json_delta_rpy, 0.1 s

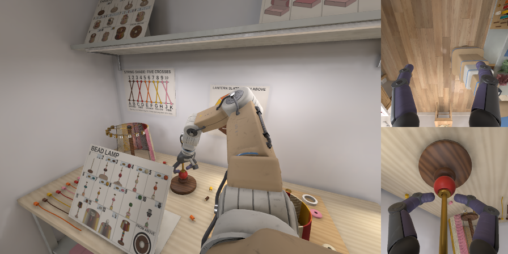R 334 -684 86, 29 -23 -93, 61 79 0, 35, tips 0 -26 130, 0 25 131. L 435 362 254, 0 0 -100, 0 -100 0, 126, tips 0 75 146, 0 -74 147. Base. Head -69 19. Camera 60 -89 550, 34 -88 -33, -93 -36 0

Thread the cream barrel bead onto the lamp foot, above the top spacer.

{"right": {"position": {"x": -5.8, "y": 4.0, "z": 4.7}}}
